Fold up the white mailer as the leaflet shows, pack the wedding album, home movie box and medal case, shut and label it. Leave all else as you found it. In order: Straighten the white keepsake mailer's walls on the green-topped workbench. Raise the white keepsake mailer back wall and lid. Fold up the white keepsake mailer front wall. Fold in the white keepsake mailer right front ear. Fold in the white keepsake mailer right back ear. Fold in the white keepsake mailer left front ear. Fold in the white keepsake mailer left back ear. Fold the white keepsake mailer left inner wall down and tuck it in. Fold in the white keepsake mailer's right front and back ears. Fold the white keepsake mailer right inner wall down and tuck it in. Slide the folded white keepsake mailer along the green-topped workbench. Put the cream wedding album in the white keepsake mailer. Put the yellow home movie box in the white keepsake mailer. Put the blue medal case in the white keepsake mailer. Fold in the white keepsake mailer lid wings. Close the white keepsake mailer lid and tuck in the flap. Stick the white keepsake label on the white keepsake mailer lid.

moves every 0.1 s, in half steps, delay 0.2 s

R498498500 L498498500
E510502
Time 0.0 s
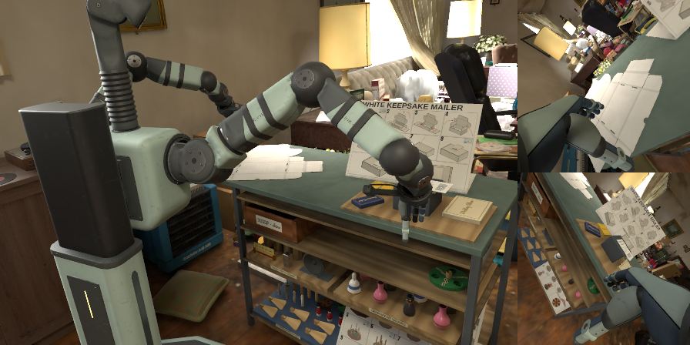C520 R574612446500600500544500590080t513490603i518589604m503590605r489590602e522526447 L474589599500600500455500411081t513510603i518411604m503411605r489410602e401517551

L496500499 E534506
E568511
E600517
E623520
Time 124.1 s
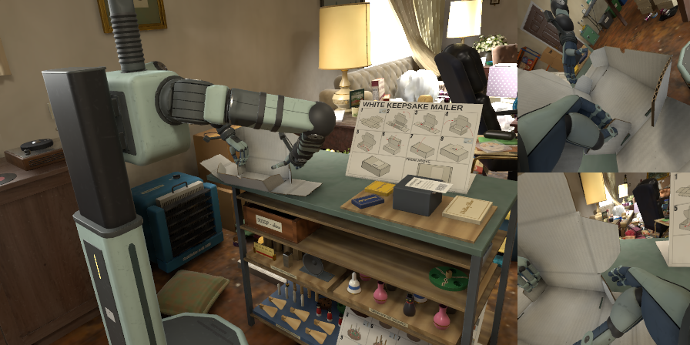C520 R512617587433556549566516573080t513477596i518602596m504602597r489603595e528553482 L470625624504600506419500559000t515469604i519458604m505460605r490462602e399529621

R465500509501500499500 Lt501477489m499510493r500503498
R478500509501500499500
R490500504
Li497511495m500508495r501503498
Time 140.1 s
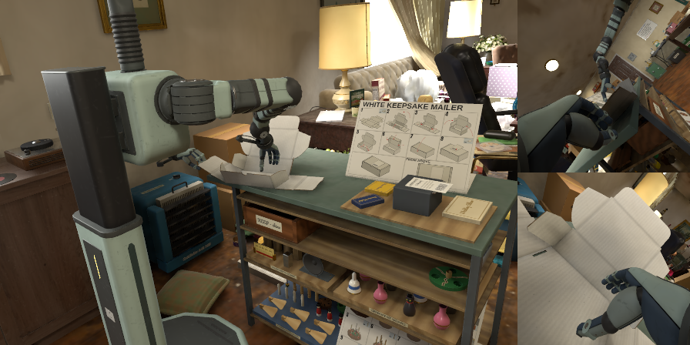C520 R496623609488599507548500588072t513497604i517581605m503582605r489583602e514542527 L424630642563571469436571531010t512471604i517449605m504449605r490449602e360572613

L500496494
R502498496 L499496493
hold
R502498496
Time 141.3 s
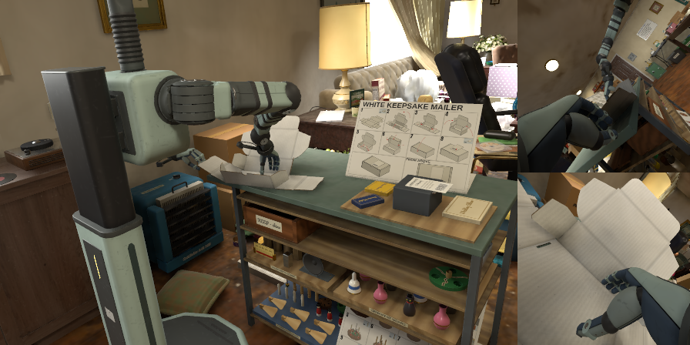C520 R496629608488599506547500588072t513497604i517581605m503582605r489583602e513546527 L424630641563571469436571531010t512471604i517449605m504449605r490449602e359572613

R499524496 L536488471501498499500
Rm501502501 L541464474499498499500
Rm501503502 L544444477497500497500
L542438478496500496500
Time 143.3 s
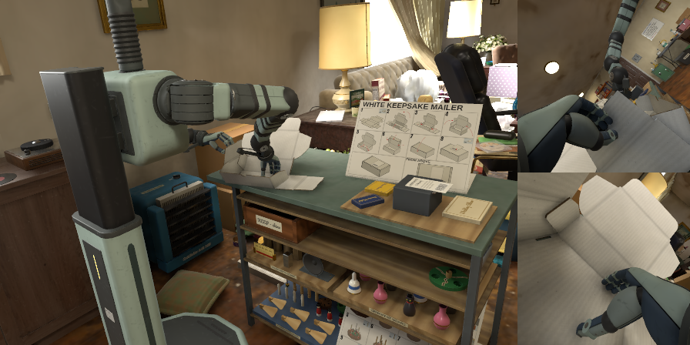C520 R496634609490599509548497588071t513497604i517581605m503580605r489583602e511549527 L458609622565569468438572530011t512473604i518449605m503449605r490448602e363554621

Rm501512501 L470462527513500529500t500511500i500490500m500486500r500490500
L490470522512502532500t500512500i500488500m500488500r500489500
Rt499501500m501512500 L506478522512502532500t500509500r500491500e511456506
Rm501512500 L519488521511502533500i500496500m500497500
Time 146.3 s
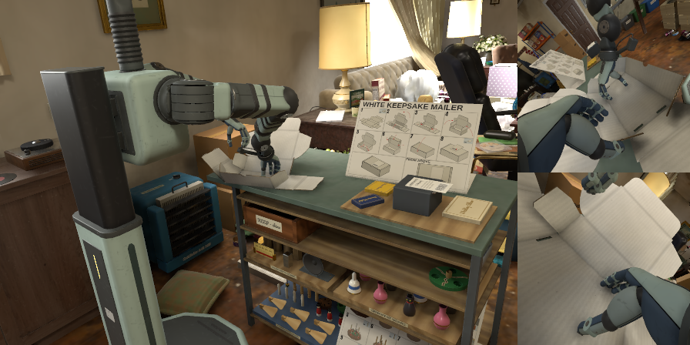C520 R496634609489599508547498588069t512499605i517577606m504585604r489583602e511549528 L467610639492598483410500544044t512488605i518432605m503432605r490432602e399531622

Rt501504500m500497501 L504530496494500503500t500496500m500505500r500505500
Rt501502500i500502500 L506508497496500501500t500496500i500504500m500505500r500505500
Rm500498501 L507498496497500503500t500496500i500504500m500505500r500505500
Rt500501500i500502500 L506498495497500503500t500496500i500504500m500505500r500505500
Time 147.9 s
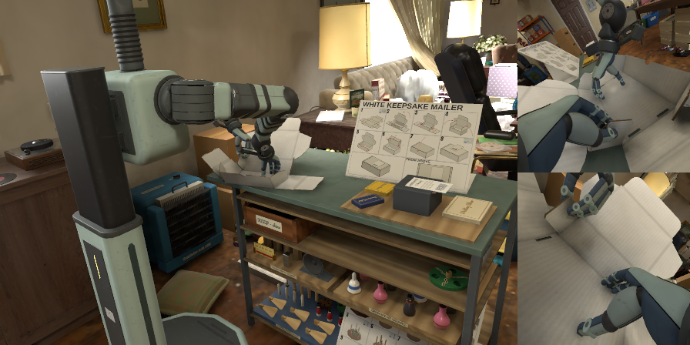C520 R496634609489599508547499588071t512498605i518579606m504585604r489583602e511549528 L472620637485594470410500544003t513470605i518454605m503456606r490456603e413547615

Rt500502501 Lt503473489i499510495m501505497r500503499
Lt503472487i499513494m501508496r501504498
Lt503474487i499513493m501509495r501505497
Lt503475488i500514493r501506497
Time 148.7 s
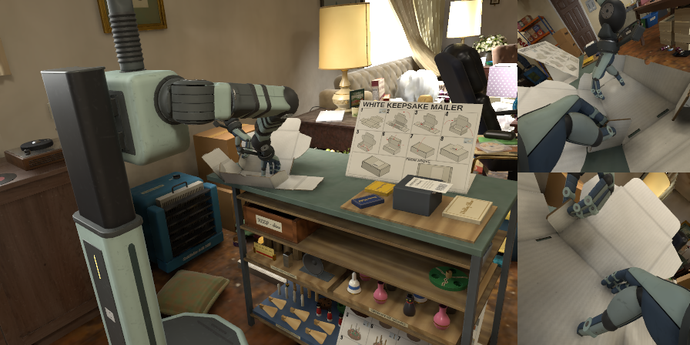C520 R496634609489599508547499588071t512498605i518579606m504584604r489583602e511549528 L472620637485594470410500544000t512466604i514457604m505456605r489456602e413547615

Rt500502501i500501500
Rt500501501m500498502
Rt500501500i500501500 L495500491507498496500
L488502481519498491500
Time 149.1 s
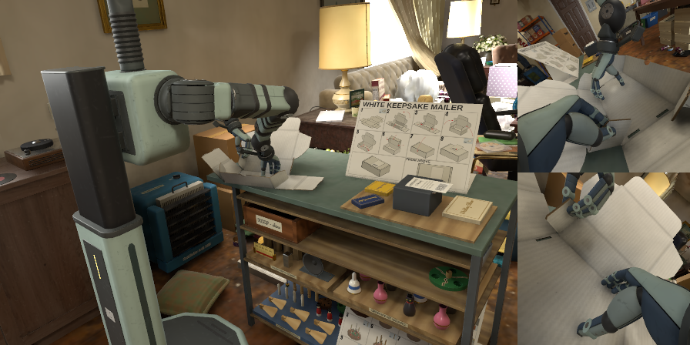C520 R496634609489599508547498588071t512498605i518580606m504584604r489582602e511549528 L472620636485594470410500544000t512466604i514457604m505456605r490456602e412546615

Rt500506500i500497500m499496501 L484504474525500489500e435456532
Rt500507501 L483510469529500487500e433470527
Rt500505501i500499500m499496501 L482516468533500486500e432480523
Rt500503501i500501500m499497501 L482520468535500485500i502514493m499509495
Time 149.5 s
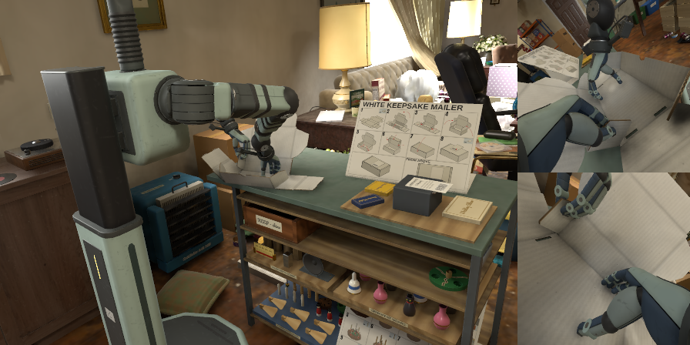C520 R496634609489599508547498588071t512498604i518580606m504584604r489582602e511549528 L470621634491598480410500544000t512466604i514457604m505456605r490457602e403539620

Ri500502500 L483522472531500486500
Rt500501500 L488518481517500492500
Li500513493m501507496r500504498
Ri500501500
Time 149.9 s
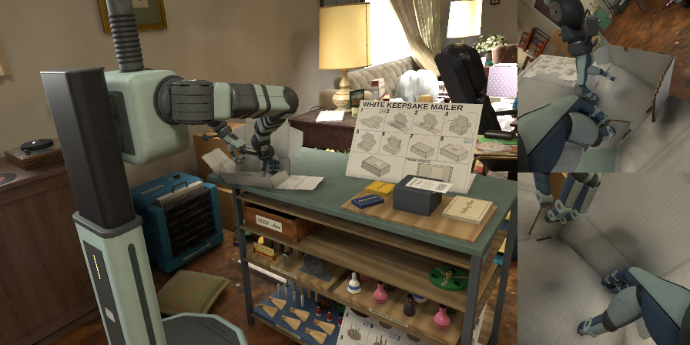C520 R496634609489599508547498588069t512499605i518579606m504584604r489582602e511549528 L467624628503600506410500544000t512467604i517457604m502457605r490457602e390535624

Rt501499500m500499501
hold
R499510490i500501500m500500501 Li502515493m502507497
R499474484t498493499i500507498m499506499r500506498e515484487
R504434478498500507500t501484495i500516494m499513496r500515495e531464469
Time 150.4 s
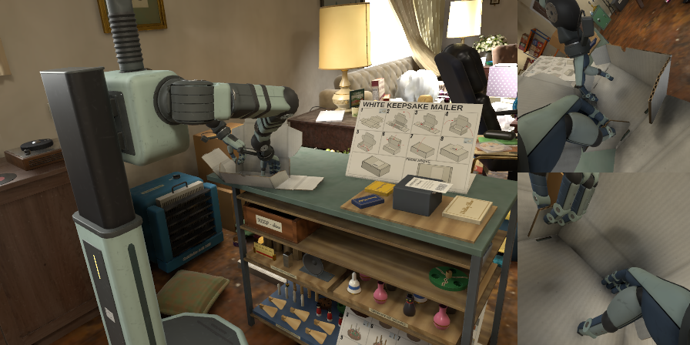C520 R496634609489599508547498588070t512499605i518581606m504583605r489582602e511549528 L467624628504600507410500544000t511466604i514457604m502457604r489457602e389535624

R516406473506500513500t500481492i500518491m499514494r500514495 Li500514493m500508496r501503499
R527414465510500520500t502486492i500513493m500512494r500512495
R538436461513500526500t500493495r500507496 Li499512494
R543456461514500531500 Li497510495
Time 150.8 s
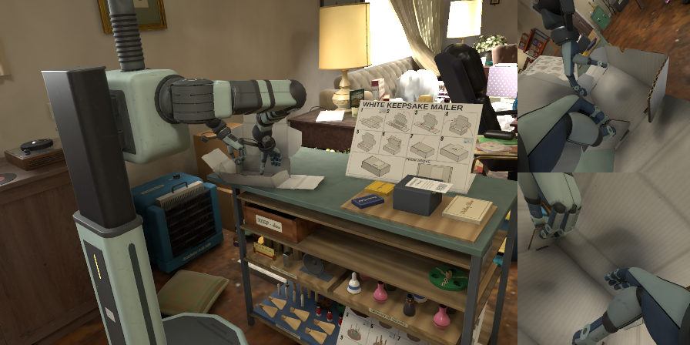C520 R497623605485598509547499588080t513485601i518595600m503595601r489595598e517542521 L467624628503600507410500544000t513466604i517456604m504457604r489457602e389534624

R541472468514502533500m500501500r500502499
R537482475514504533500 Li499513494m501507497
R531492480512506532500t500499500 Lt503476488i500515493
R526496484511506533500 Li501516492
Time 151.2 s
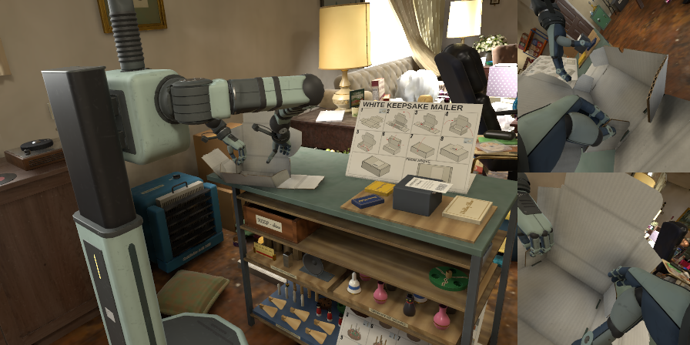C520 R505612599467593518547500588080t513478596i518601597m503601598r489602595e526539504 L467624628503600507410500544000t513466604i517456605m503457604r490457602e389535624

R523500487511508533500
R523502490510508532500e502534472
R520506493508508533500
R517508495508508533500
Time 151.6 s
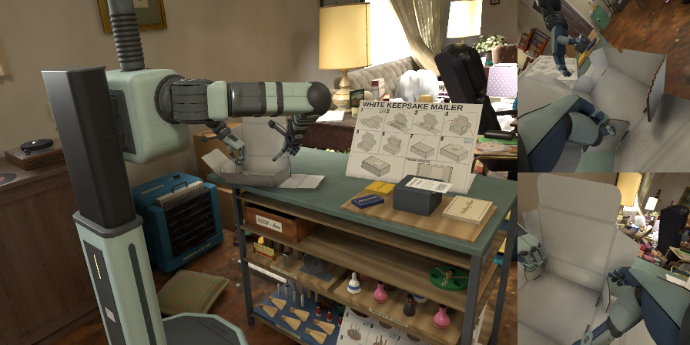C520 R511610595447580527550504586080t513478596i518601597m503602598r489602595e529544495 L467624628503600507410500544000t513466604i516456605m504457605r490458602e389535624

R517510498508510533500
R514512498507510529500
hold
R500502497501502504500
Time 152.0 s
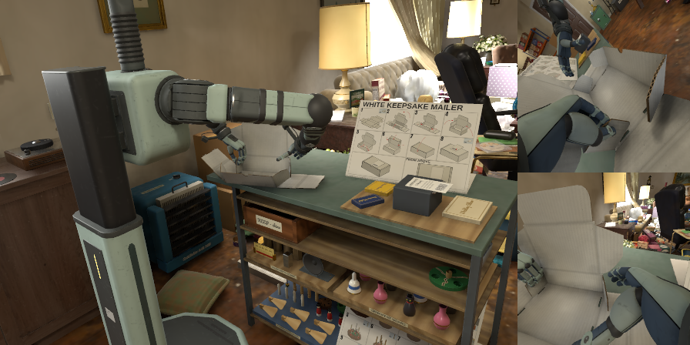C520 R515612594430561537554513583080t513477596i518601597m503602598r489602595e528551491 L467624628503600507410500544000t513466604i516456605m504457605r490458602e388535624

hold
R497500500
R497502503500498500500
R498510510500494500500
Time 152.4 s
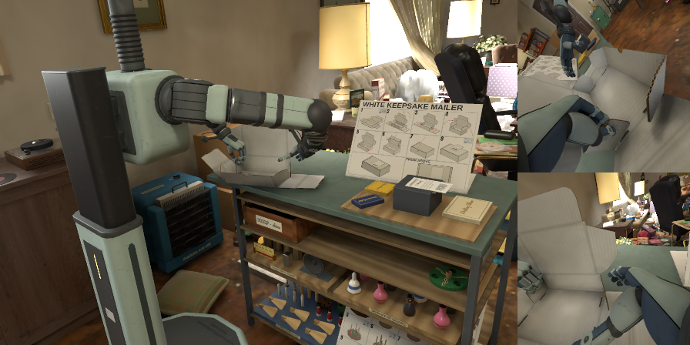C520 R516612594427555540556515582080t513477596i518601597m503602598r489602595e528553490 L467624628503600507410500544000t513466604i516456605m504457605r490458602e388535624

R498520515499492499500
R495524512499494499500
R487522504500496500500
R476512497
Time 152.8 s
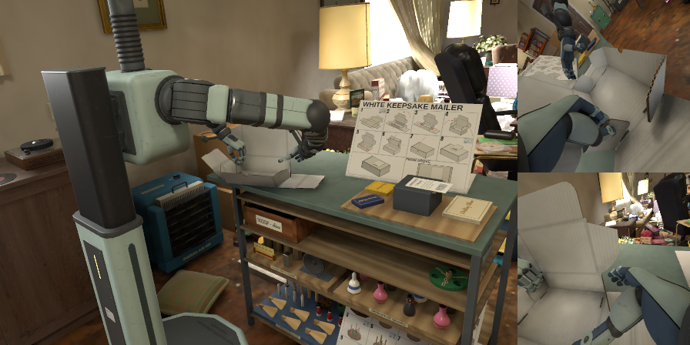C520 R516615596425555537553515584080t513477596i518601597m503602598r489602595e527554494 L467624628503600507410500544000t513466604i516456605m504457605r490458602e388535624

R466504495501500499500
R463500501502500496500
R466500507
R478500506
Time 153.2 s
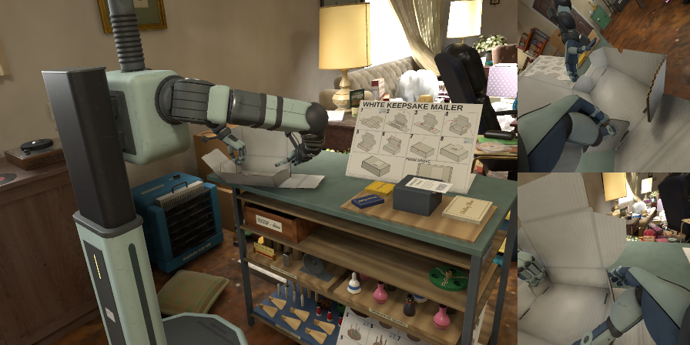C520 R512618596425555536551515585080t513477596i518601597m503602598r489602595e526556495 L467624628503600507410500544000t513466604i516456605m504457605r490458602e388535624

hold
hold
hold
hold
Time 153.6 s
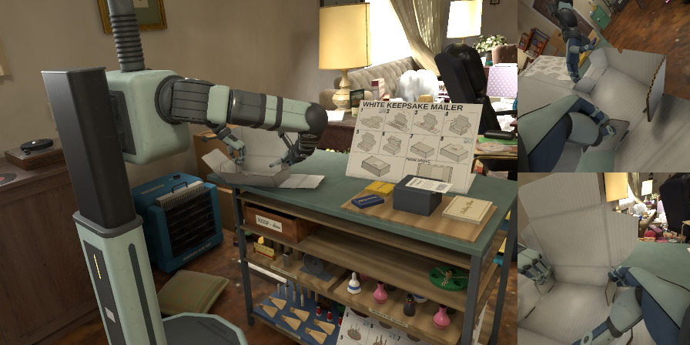C520 R507618597426556536551514585080t513477596i518601597m503602598r489602595e526556495 L467624628503600507410500544000t513466604i516456605m504457605r490458602e388535624

R497498500
R496500501 Li500515492m500508496r500502499
hold
Rm501499500
Lm502506498r500501500
hold
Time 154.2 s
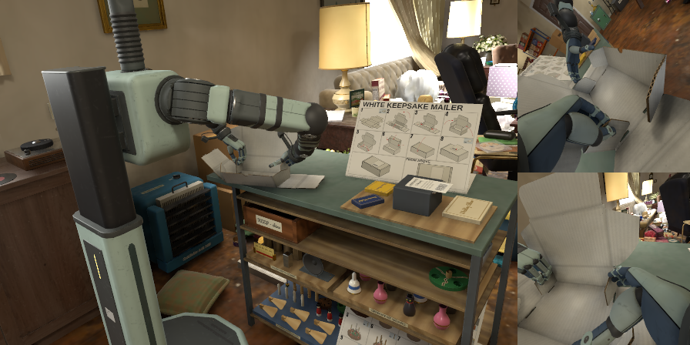C520 R507618597426556536551514585080t513477596i518601597m503602598r489602595e526556496 L467624628503600507410500544000t513466604i517456604m502457604r490458601e388535624

R499498499499500496500
R497496500492498488500 Lt502476488m500508496r500502499
R499494501487496482500
R497492503487496479500
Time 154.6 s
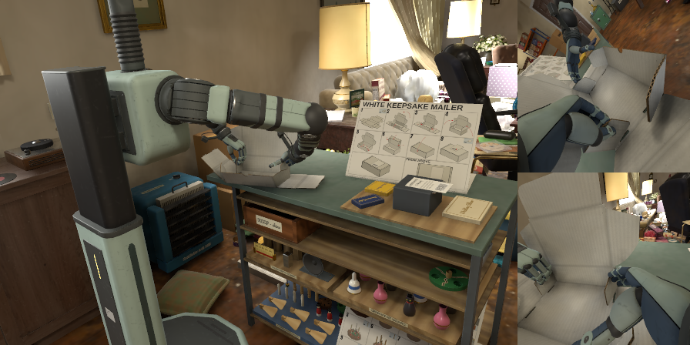C520 R507618597426557536552514585080t513477596i518601597m504601598r489602595e526556496 L467624628503600507410500544000t513466604i517456604m504457605r489457602e388535624

R497496503487496482500 Lm501506497
R496506501491496490500
R499512501495498497500
R499518499496500501500
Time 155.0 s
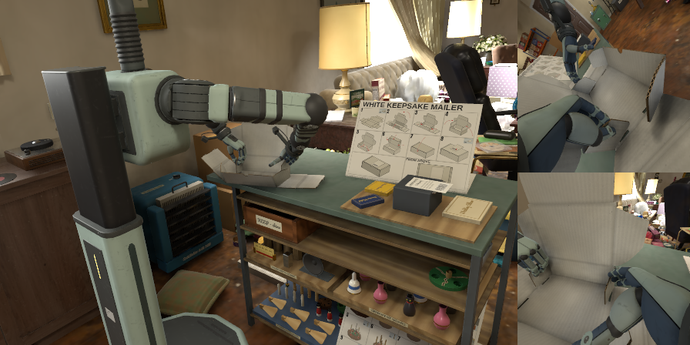C520 R507618597434569528551515585080t513477596i518601597m504601598r489602595e527550499 L467624628503600507410500544000t512466604i517456604m502457605r489458602e388535624

R500520497m499501500
R500516497496500501500
Ri495500501
hold
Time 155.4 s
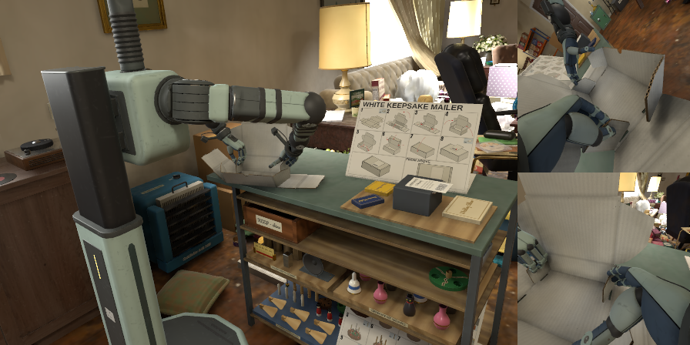C520 R507619598434571526551516585080t513477596i522601596m504601598r489602595e526550501 L467624627503600507410500544000t512466604i517456604m502457605r489457602e389535624

Ri494499501m502500501
R497510497496500504500
R497512500497502508500i493499500
R496516501498502513500i492499500
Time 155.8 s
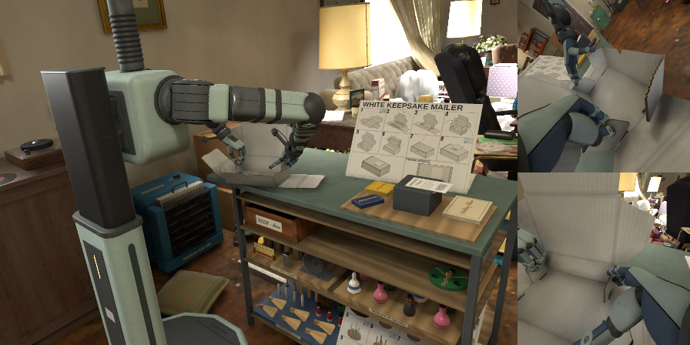C520 R507620598435571526551516585080t513477596i522602597m502602598r489602595e526550501 L467624627503600507410500544000t512466604i517456604m502457605r489457602e389535624

R497516500495500510500m503500500
Ri491499499
R497514497i489500499
Rm504501500
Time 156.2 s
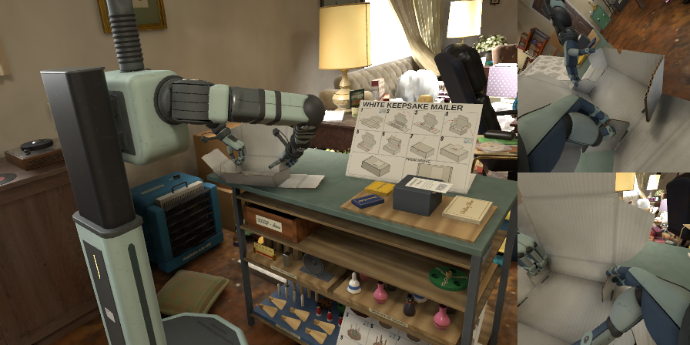C520 R507620599432568527551517585080t513477596i523600598m502601598r489602595e525552502 L467625627503600507410500544000t512466604i517456604m502457605r489457602e389535624

Ri488501499 Lt501484494i500510496m501504498r500501500
Ri487500499 Lt500496499i500502499m500501500r500501500
Ri486500498m505501500 Lt500501500i500499500m500499500r500499500
Ri485500498
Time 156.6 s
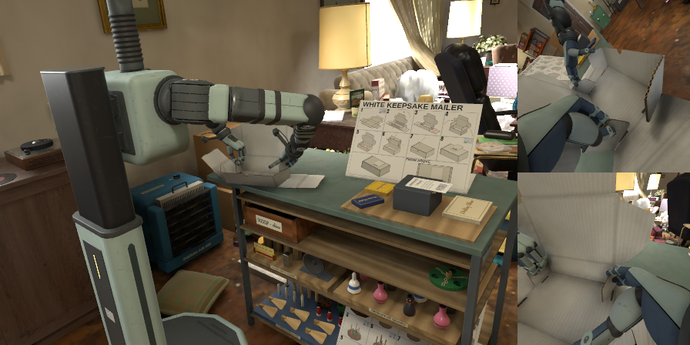C520 R506620599432568527551517585080t513477596i523600597m502601598r489602595e525552502 L467625627503600507410500544000t512467604i517456605m502457605r489457602e389535624

Rm506501501 Li500499500m500499500r500499500
Ri484501498 Lt500500499i500499500m500499500r500498500
Ri484501498m507502501 Lt500503500i500496500m500496500r500496500
Ri483501498m508502501 Lt500508500i500492501m500491500r500493500
Ri482501498 Lt500511500i500489501m500488500r500489500
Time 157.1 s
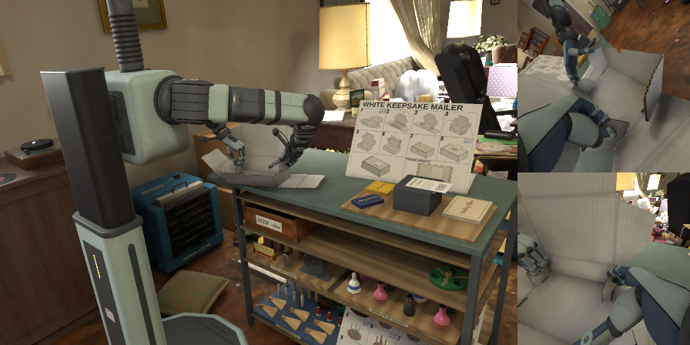C520 R506620599432568527551517585080t513477596i522600597m501601598r489602595e525552502 L467625628503600507410499544002t512469604i517454605m502455605r489455602e389535624

Rm509502500 Lt500511500i500488500m501488500r501491500
Ri481500497 Lt500510500i500488500m501489500r501490500
R499516496494500505500m510502500 Lt501510500i500488500m501489500r500490500
Ri480500497 Li501493500r500489500
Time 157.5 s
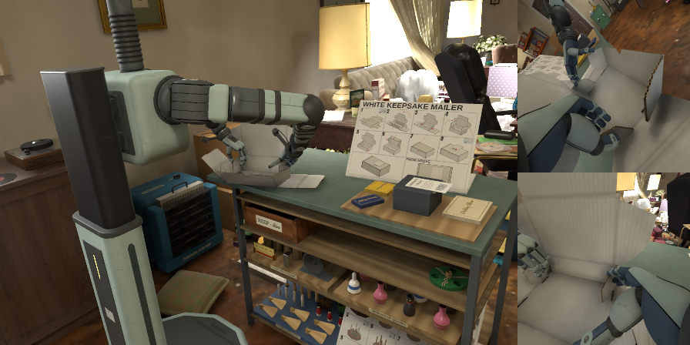C520 R506620599432568527550517585080t513477596i522601598m501601598r489602595e525551502 L467625627503600507410500544024t512479604i517443605m502443605r489445602e389535624

Ri479500497m511501500 Lt500504500
Ri479499497
Ri479498496
Ri479498496m512497501
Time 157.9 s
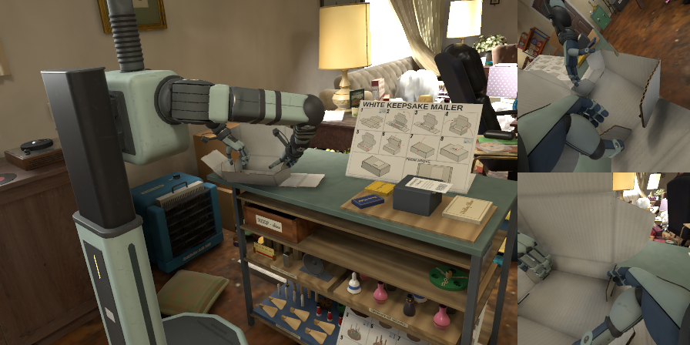C520 R507621599432568527551518584080t513477596i520601597m501605597r489602595e525552502 L467625628503600506410500544044t513489604i518432605m503432605r490433602e389535624

Ri478498496m513496501
Rm513495502 L499492499501500499500
Rm513494502 L496470498507496496500
R497510494m514493502 L490450495513492494500
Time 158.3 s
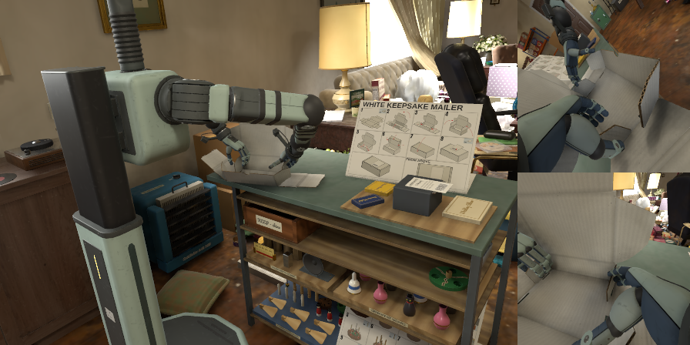C520 R507621599432568527551518584080t513477596i520601596m501605596r489602595e525552502 L467625628503600507410500544044t512489604i518432605m503432605r490432602e389535624

L484446485513492494500
Ri478499497m515492503 L477454472512494495500
L471466459510498496500
Rm515491503 L467478451507500496500
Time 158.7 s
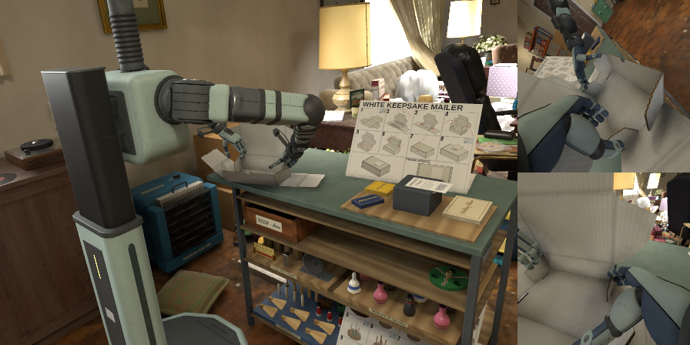C520 R507621599432568527551518584080t513477596i520601596m501605596r489602595e525552502 L465616626506599514408500540044t512489604i518432605m503432605r490432602e382529625

Rm515490503 L466486450506500497500e466498498
Rm516489503 L467488449504500499500e466500498
L469488450504500499500
Rm516488503 L471488456
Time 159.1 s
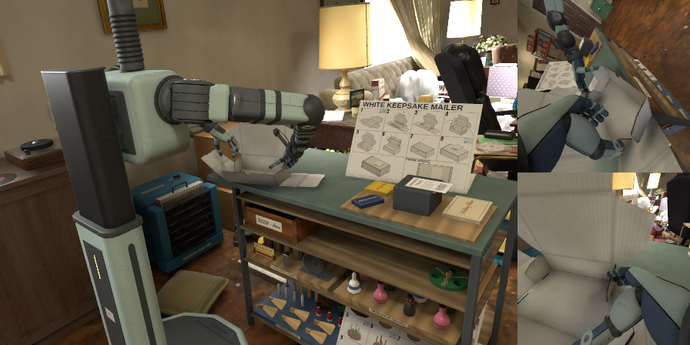C520 R507621599432568527551518584080t513477596i520601597m501605597r489602595e525552502 L458611617508598520408500538044t512489604i518432605m503432605r490432602e373526624

L483494475501500499500
Rm517487503 L495498491
Ri477500495
Rm517486503
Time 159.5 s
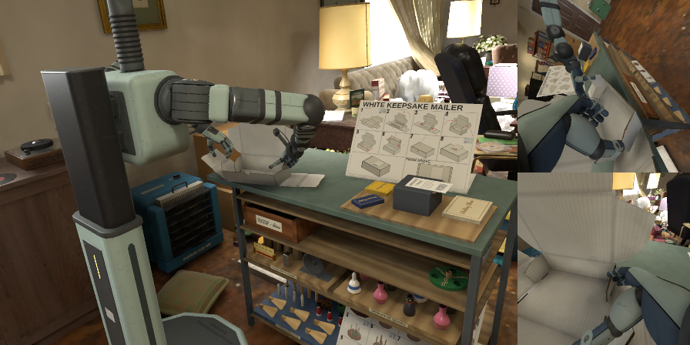C520 R507621599432568527551518584080t513477596i520600598m501604597r489602595e525552502 L453609609510597523408500538044t512489604i518432605m503432605r490432602e368525624

Ri477501495 L505500506499500501500
Rm517485504 L521506532496500501500
L534512559493500504500
L539514567491500505500
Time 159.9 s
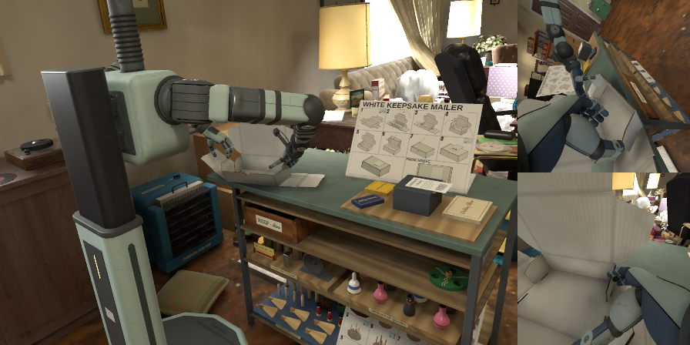C520 R507621599432568527551518584080t513478596i520600598m502604597r489602595e525552502 L453609609509597522408500538044t512489604i518432605m503432605r490432602e368525624

Ri477502494m517484504 L540516566491500502500
L538524560491500502500
Rm518484504 L530538551490500504500
Ri477503494m518483504 L518556532493498504500e541546501
